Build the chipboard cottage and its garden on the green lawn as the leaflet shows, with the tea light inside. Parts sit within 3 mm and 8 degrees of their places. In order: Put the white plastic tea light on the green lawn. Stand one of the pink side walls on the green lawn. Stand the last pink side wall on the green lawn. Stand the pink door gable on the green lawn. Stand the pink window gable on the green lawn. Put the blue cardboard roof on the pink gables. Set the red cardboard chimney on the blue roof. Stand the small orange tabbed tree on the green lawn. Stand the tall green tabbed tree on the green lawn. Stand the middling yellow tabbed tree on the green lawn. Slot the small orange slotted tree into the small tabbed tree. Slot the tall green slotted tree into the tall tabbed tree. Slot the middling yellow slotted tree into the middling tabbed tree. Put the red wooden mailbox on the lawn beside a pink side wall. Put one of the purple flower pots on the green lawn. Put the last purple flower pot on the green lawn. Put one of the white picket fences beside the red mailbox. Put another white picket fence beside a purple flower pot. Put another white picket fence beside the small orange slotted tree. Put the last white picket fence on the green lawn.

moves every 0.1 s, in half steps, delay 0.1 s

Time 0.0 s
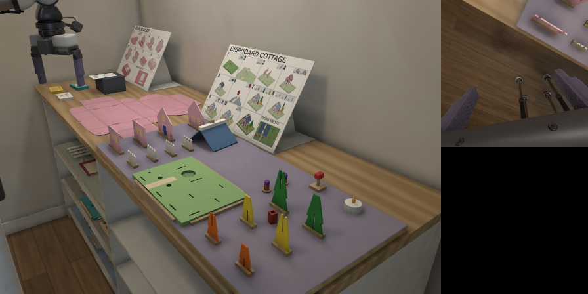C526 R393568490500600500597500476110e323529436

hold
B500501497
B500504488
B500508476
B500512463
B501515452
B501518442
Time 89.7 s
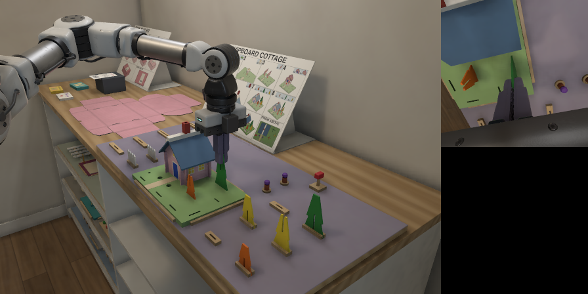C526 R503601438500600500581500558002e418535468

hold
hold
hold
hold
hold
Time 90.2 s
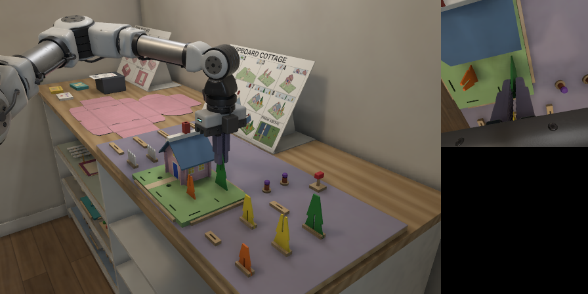C526 R503602438500600500581500558006e418535468

hold
R500488500
R500472500500500500516
R501450497
R507438489
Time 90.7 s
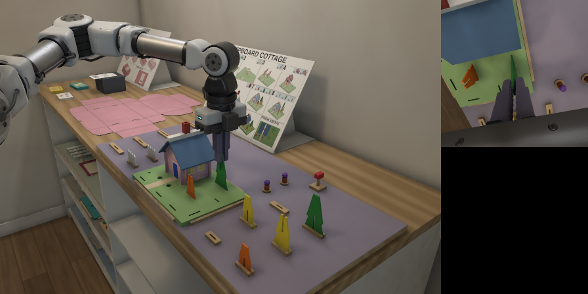C526 R503600438500600500581500558006e417534468

R527454455
R548480418
R561502392
R564506386
R564508386
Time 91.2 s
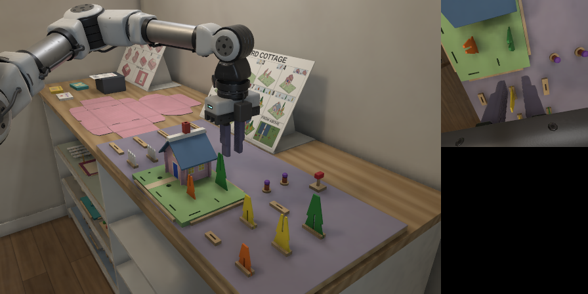C526 R511591424500600500581500558022e429529463

R564508386
R564510386
R561510389
R553518403
R543524422
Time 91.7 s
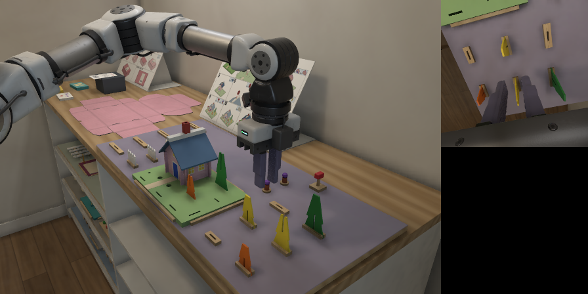C526 R526593395500600500581500558022e455529450

R525530456
R511528482
R500520500
hold
hold
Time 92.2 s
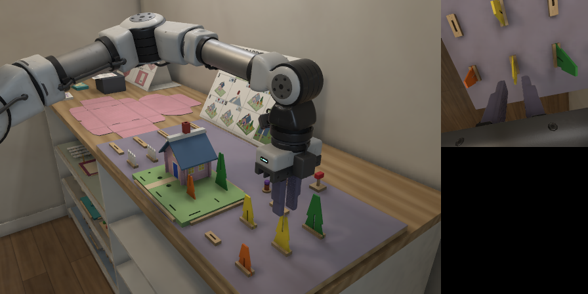C526 R532599384500600500581500558022e464532444

hold
R500500500
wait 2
R502506499
R501514497
R499528498
R499536498
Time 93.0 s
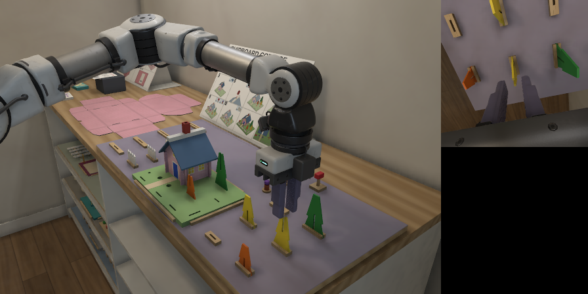C526 R532600384500600500581500558022e464533444

R500534500
R500524500
hold
R500504500
hold
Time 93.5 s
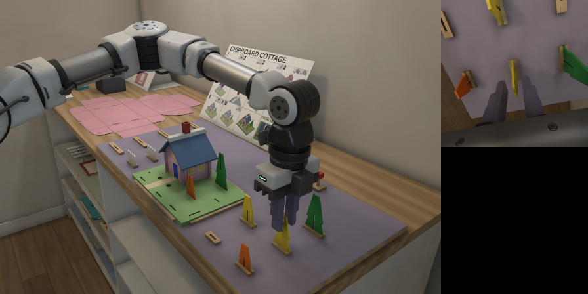C526 R532607384500600500581500558022e465536444

R500500500500500500478
hold
hold
hold
hold
hold
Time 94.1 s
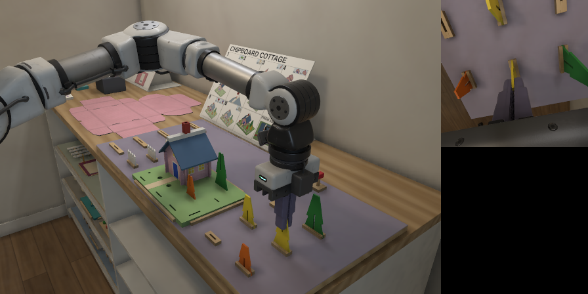C526 R532607384500600500581500558003e465536444

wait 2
R500490500
R500474500
R500450500
R498430504
R488414519
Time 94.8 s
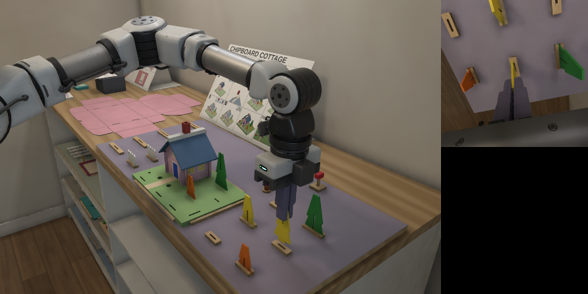C526 R532600384501600500581500558002e464534444

R471410537
R450428561
R433454580e416482555
R423476592
R420490594
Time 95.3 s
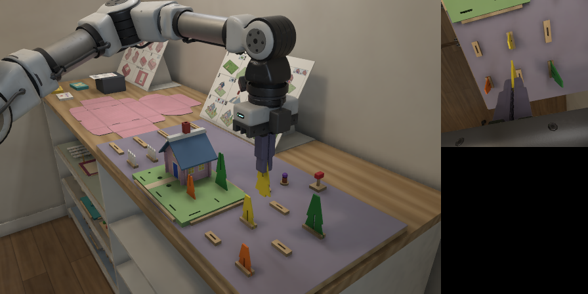C526 R521583398501600500581499558002e451525451

R420502594
R423514592
R433540580
R448564562
R469582534
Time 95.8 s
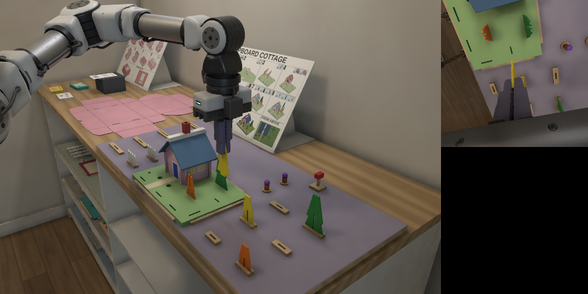C526 R503588420500600500581500558002e425527464

R489580513
R498562501
R502540499
R500518500
R500506500
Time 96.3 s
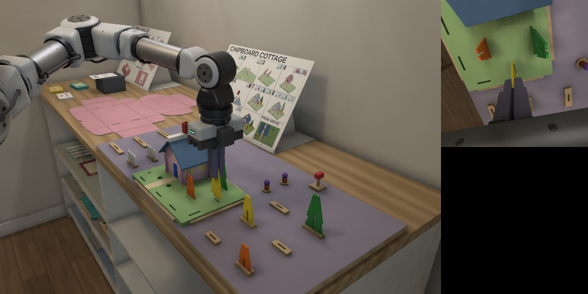C526 R500603423500600500581500558002e422535467

hold
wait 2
R500502500
R501504497
R501506497
R499508498
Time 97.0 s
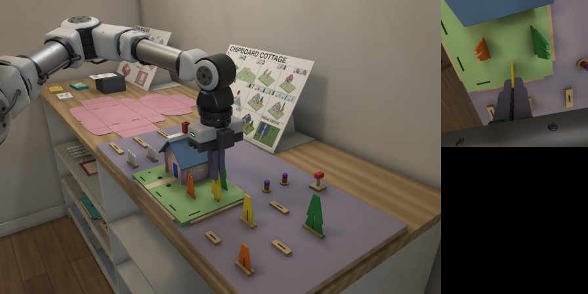C526 R500604423500600500581500558002e422535467

R500510500
R500510500
R500510500
R500508500
R500506500
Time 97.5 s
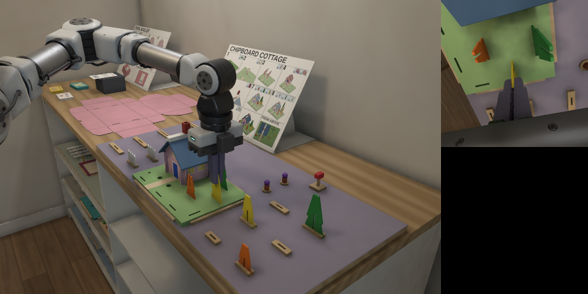C526 R500606423500600500581500558002e422536467

hold
hold
R500500500
hold
hold
hold
R500500500500500500510
R500500500500500500506
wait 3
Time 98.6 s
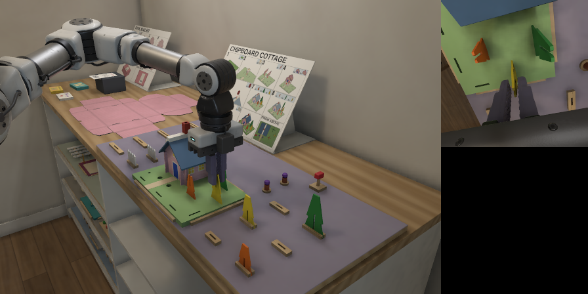C526 R500606423500600500581500558012e422536467

hold
hold
hold
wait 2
R500490500
R500474500500500500516
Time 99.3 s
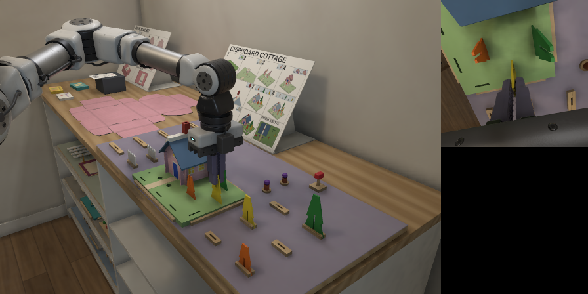C526 R500606423500600500581500558006e422536467

R501452495
R504440484
R514456444
R524486404
R530508375
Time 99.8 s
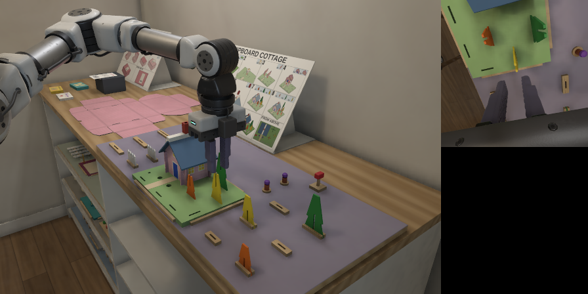C526 R502596415500600500581500558022e424531466

R533512371
R532512369
R532514374
R528522387
R522528409
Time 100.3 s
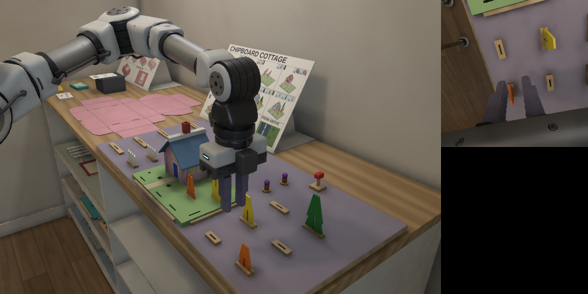C526 R510599384500600501581500558022e450530454

R513532446
R504530479
R499520498
R498508501
hold
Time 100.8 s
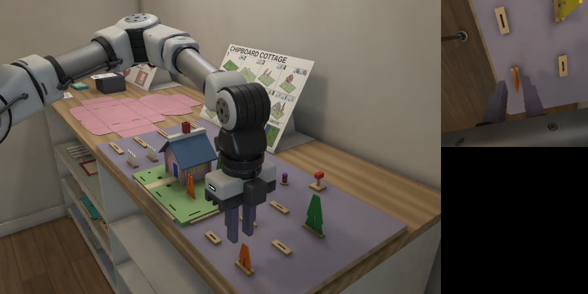C526 R512605374500600500581500558022e460533447

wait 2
R500508500
R500518500
R499532498
R500540500
R500538500
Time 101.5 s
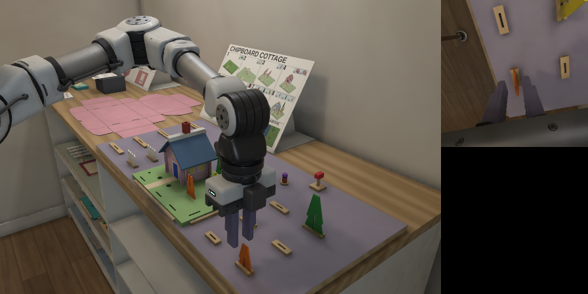C526 R512609374500600500581499558022e461534447

R502526499
R499514498
hold
hold
R501500502500500500478
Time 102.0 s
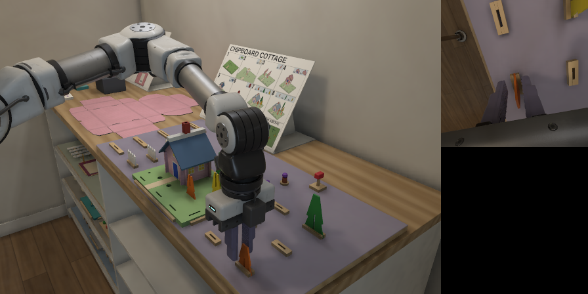C526 R512615374500600500581500558022e462537447

hold
hold
hold
hold
hold
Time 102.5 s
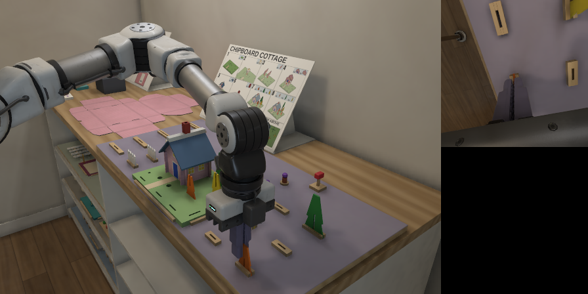C526 R512615374500600500581500558003e461537447

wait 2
R500486500
R498472501500498500500
R492460514500486500500
R481458531500472500500
R471462551500456500500
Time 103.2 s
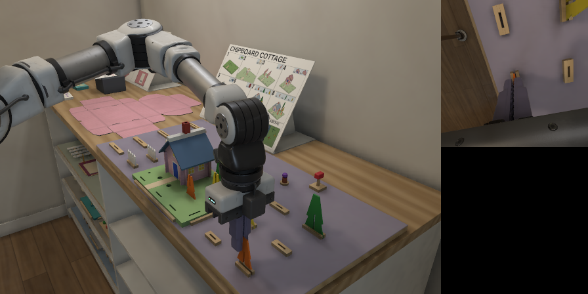C526 R511610375500600500579500561002e460535448

R462470563498444501500
R459476569501438502500
R458478572501438502500
R460478571501438502500
R460478571500438500500
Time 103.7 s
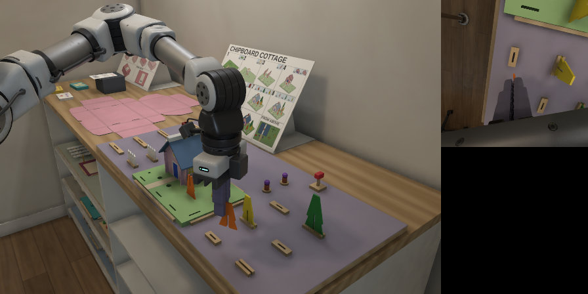C526 R502602390500600501544499590002e444528457

R459476569500438500500
R459478569500438500500
R459478569500438500500e416502522
R460478571501438502500e418522526
R460478571501438502500e419514519
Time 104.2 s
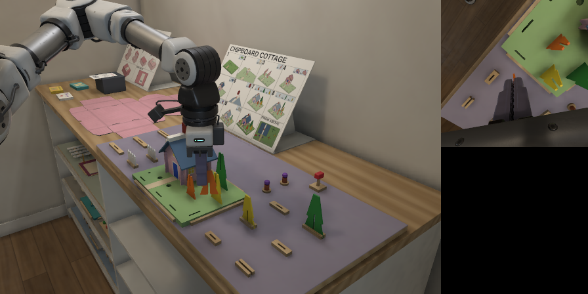C526 R492597408501600500491500600002e422523463

R461480568501438502500
R463490560500446500500
R470502549500456500500
R483518530500474500500
R494526513
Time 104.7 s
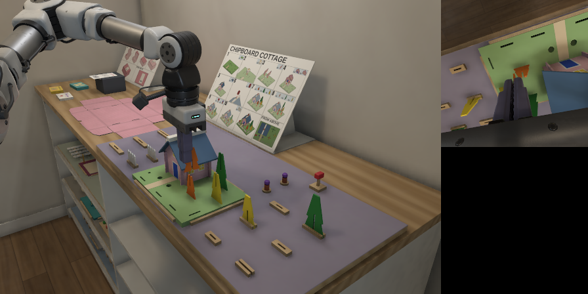C526 R483593424500600500445500584002e404523466

R500520500
R502508499
hold
R500500500
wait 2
R500502500
R500504500
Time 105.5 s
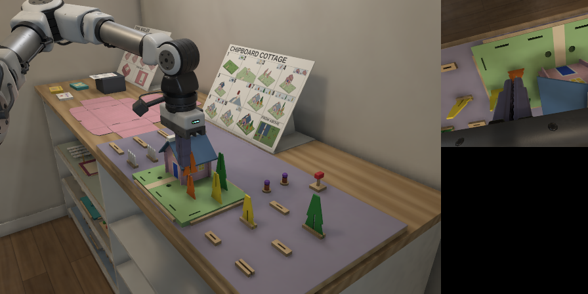C526 R483597425500600500441500581002e403524466

R499506498
R499508498
R500508500
R500508500
R500508500
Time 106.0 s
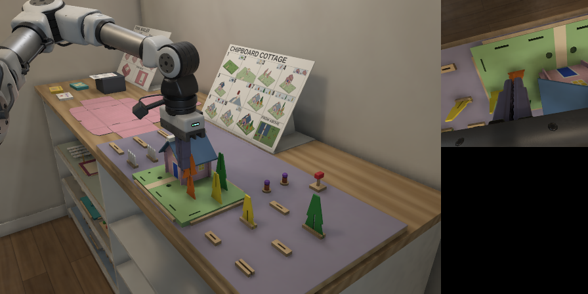C526 R482598425500600500441500581002e403525467

R500508500
R500506500
hold
hold
hold
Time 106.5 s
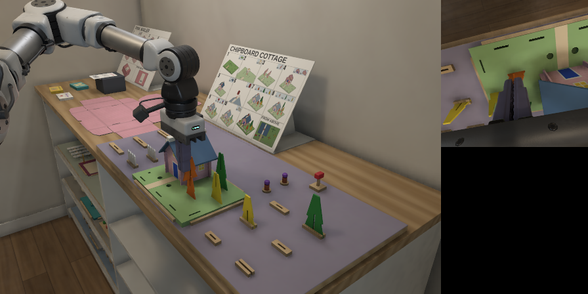C526 R482600425500600500441500581002e403526467

R500510500
R500520500
R500530500
R500532500
R500536500
R500534500
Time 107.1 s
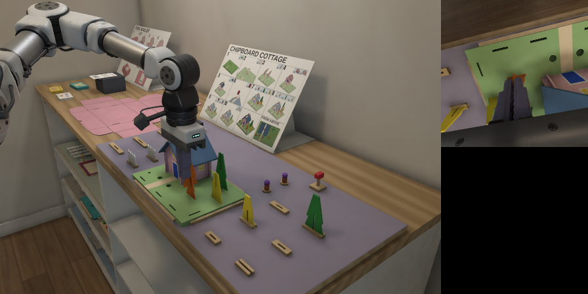C526 R482605425500600500441500581002e404528467

R500528500
R500520500
R500512500
R500508500
hold
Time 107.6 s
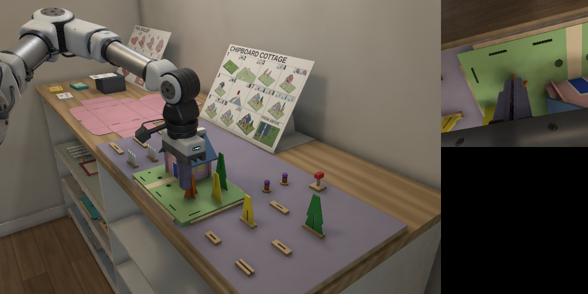C526 R482611425500600500441500581002e406531468

hold
R500502500500500500512
hold
hold
hold
hold
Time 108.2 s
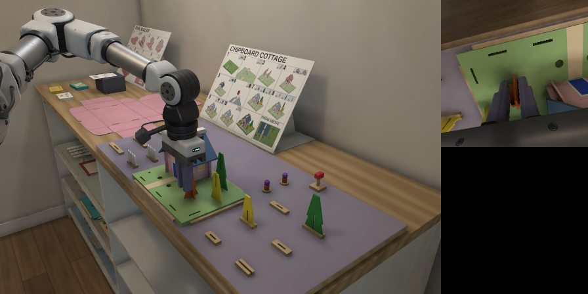C526 R482612425500600501441500581014e406531468

hold
hold
hold
R500488500
R500472500500500500508
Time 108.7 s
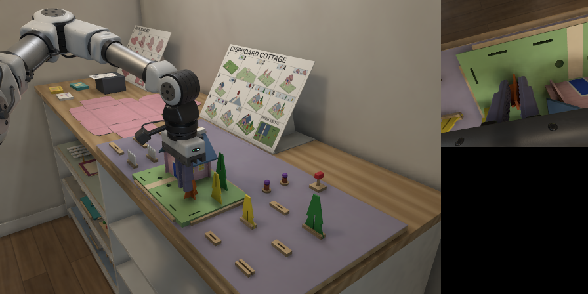C526 R482612425500600500441500581014e406531468

R500448500
R504432500500504500500
R529430490500520500500
R557442479500538500500
R580462471500554500500
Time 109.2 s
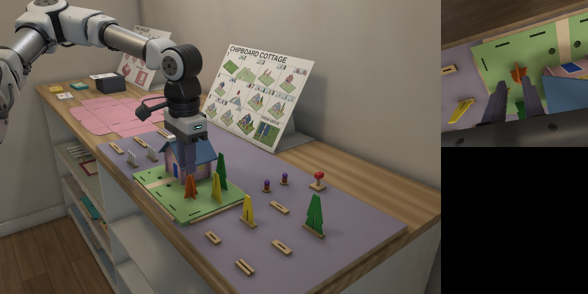C526 R486598424501600500449500586022e405525467

R588478468500560500500
R590488467500562500500
R590490467500560500500
R591488469500560500500
R590488467500562500500
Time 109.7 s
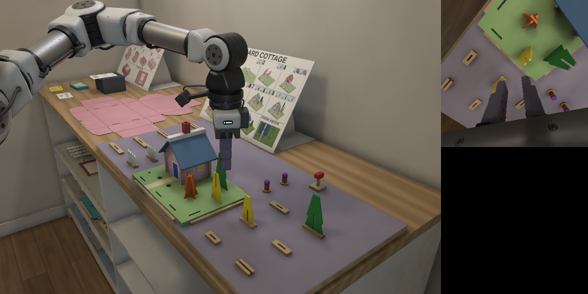C526 R508593416500600500497500600022e428527463

R590488467500562500500
R590488467501562497500
R591486469501562497500
R591488469499562498500
R591490466500562500500
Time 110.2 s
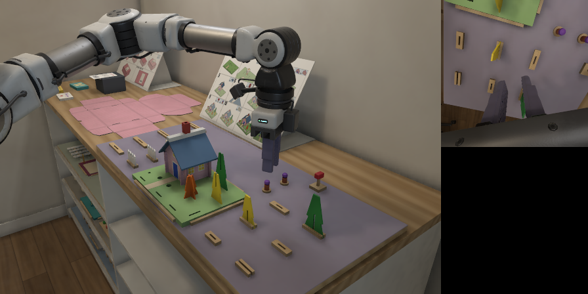C526 R530589407500600500549500587022e450531454

R588494468500560500500
R572514473502548499500
R552536482501534497500
R526544490501520497500
R510536497
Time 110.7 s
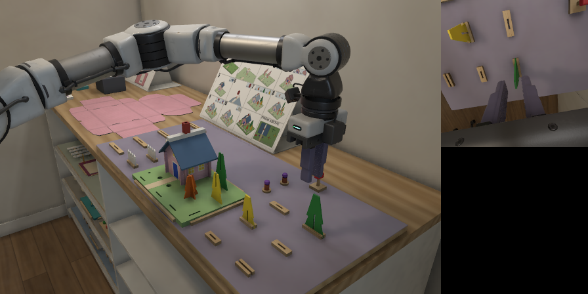C526 R548592400500600500580500560022e466535442

R500520500
hold
hold
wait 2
R500508500
R500518500
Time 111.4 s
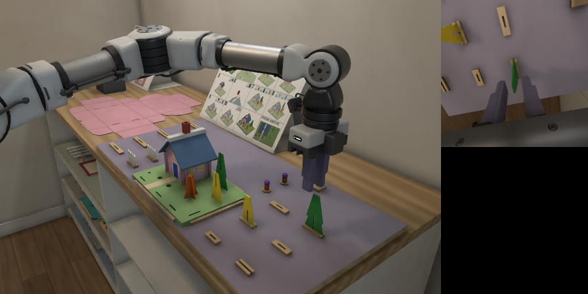C526 R548596400501600500581499559022e467538442

R500534500
R500542500
R500538500
R500526500
hold
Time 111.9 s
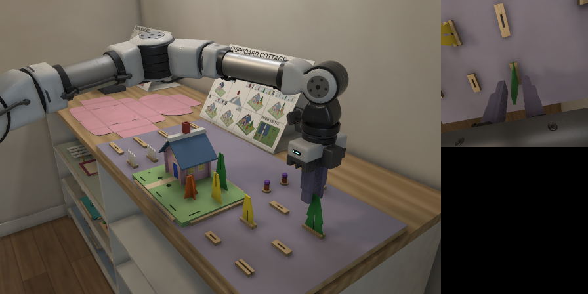C526 R548604400501600500581500559022e467542442

R500504500
R500500500
R500500500500500500478
hold
hold
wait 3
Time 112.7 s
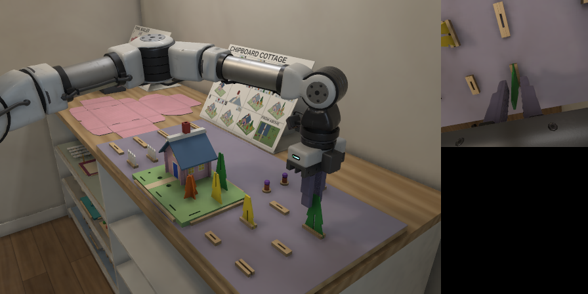C526 R548605400501600500581500559011e467542442

hold
hold
hold
hold
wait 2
R500486500
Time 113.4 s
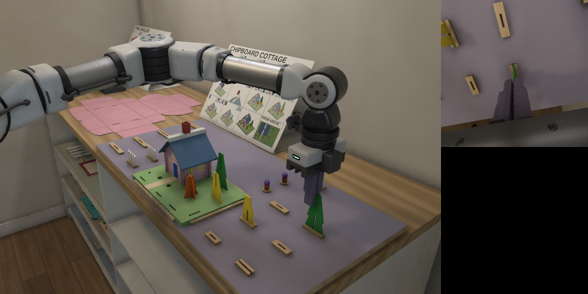C526 R548605400501600500581500559002e467542442

R498472501500498500500
R485458511500488500500
R471452521500474500500
R454452536498456501500
R440458544498444501500
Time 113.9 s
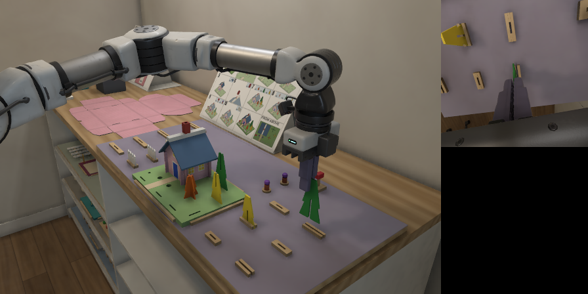C526 R544597403501600500573499568002e465538444

R433464547501438502500e434478546
R433466547501438502500e434478542
R433466547499438503500e429472538
R432466550498438501500
R434464549500438500500
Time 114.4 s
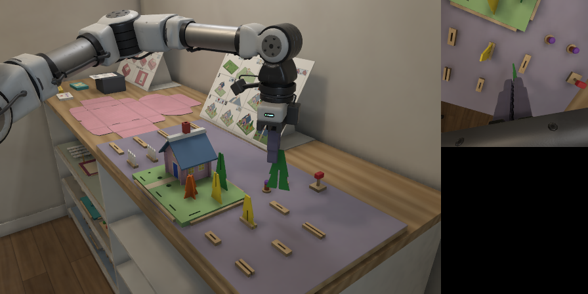C526 R528588415500600500529500596002e449531455

R434464549501436502500
R433464547501436502500
R433466547500438500500
R434466549500438500500
R435468548498440501500e426488515
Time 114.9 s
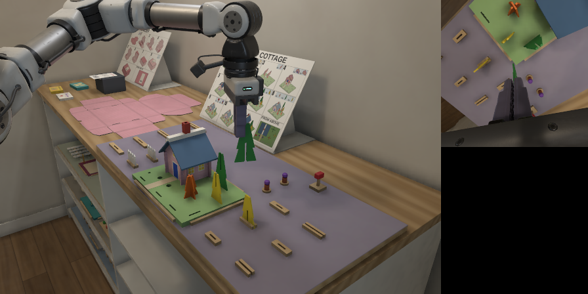C526 R513580426501600500480500598002e429523462

R441478543499446503500e436512518
R453494534500456500500e446516515
R472514520501472502500
R489524509
R500520500
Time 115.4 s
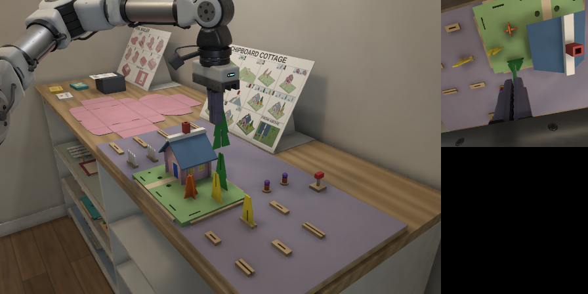C526 R500577436500600500441500581002e414523465

R502508499
hold
hold
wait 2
R500502500
R499504498
